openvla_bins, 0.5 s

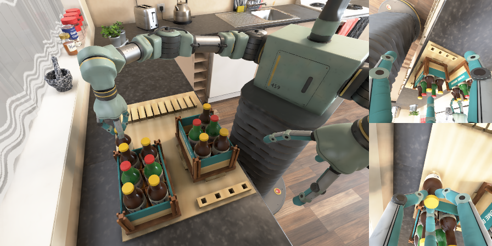R -227 29 597, -4 72 69, 100 -1 7, 18, tips 0 -15 146, 17 10 146, -15 9 146. L 263 96 408, -22 49 84, -27 80 -53, 142, tips 0 82 147, 71 -41 147, -71 -40 147. Base. Camera 607, -2 -69 -72

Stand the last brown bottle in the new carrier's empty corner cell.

128 118 117 128 128 128 31 128 131 126 125 126 124 131 126 124 128 128 128 128 128 128 255 128 128 128 128 128 128 128 128 128 128 128 128
